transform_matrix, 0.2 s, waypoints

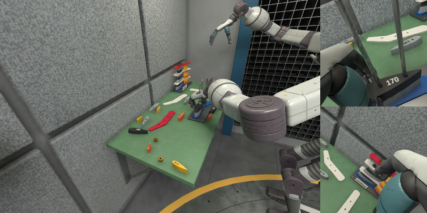R 712 -358 1266, 0 1 -100, 99 17 0, 119, tips 22 -14 152, 34 130 154, 9 130 154. L 738 82 877, 2 -24 -97, -100 1 -2, 29, tips 22 -35 153, 33 -84 154, 10 -84 154. Base. Camera 462 1007 1422, 48 -73 -49, -85 -51 -8
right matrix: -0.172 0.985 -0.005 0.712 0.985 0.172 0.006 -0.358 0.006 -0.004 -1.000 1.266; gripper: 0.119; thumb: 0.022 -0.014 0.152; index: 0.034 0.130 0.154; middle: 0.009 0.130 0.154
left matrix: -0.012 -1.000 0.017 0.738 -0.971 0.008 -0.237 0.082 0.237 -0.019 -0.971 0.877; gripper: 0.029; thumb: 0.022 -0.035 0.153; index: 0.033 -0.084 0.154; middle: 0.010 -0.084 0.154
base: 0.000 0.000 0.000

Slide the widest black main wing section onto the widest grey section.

right thumb: 0.021 -0.014 0.152; index: 0.034 0.129 0.154
left matrix: -0.012 -1.000 0.018 0.739 -0.971 0.007 -0.237 0.082 0.237 -0.020 -0.971 0.875; gripper: 0.014; thumb: 0.023 -0.052 0.148; index: 0.033 -0.075 0.152; middle: 0.009 -0.075 0.150
